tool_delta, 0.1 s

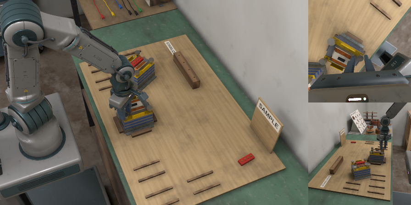R -110 1018 833, 0 100 0, -50 0 -86, 28. Base. Camera 1138, 0 76 66, 100 1 0

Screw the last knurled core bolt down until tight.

R501501500500500486484 B500500500
